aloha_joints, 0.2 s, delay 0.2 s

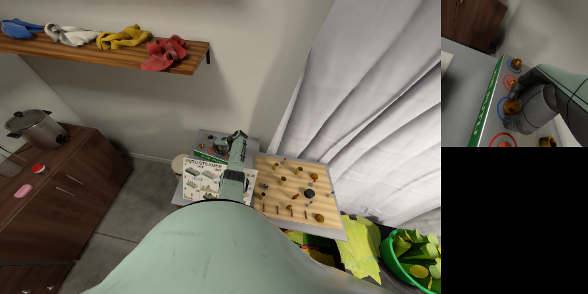R joints 15 36 44 37 -67 -76, 722 -30 878, 0 0 -100, 65 76 0, 35, tips 19 28 149, 31 81 150, 8 82 150, -13 48 80. Torso joints 793. Base. Camera 104 30 1767, 60 -6 -80, -7 -100 2
[0.266, 0.624, 0.764, 0.653, -1.166, -1.324, 0.30, 0.019, 0.028, 0.149, 0.031, 0.081, 0.150, 0.008, 0.082, 0.150, -0.013, 0.048, 0.080, 0.793, 0.000, 0.000, 0.000]

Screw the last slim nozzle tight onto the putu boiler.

[0.250, 0.533, 0.927, 0.584, -1.103, -1.090, 0.15, 0.020, 0.043, 0.146, 0.030, 0.076, 0.149, 0.008, 0.076, 0.148, -0.013, 0.048, 0.076, 0.793, 0.000, 0.000, 0.000]
